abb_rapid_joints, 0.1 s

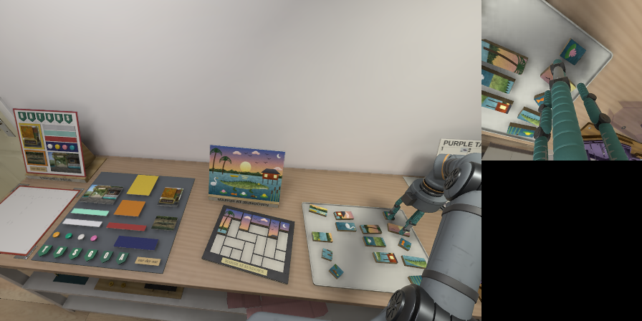R joints 60 -29 58 67 -18 66 -125, 539 -382 40, -1 0 -100, 97 -24 -1, 58. Torso joints 777. Base. Camera 23 178 777, 73 8 -67, 11 -99 0
MoveAbsJ [60.2,-29.0,57.6,67.0,-18.3,65.5,-125.0], vmax, fine, tool0;
g_MoveTo 58.5;
Set_torso [777.1];
Set_base [0.0,0.0,0.0];

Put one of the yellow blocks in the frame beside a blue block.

MoveAbsJ [60.6,-29.3,58.3,67.7,-17.8,63.9,-124.4], vmax, fine, tool0;
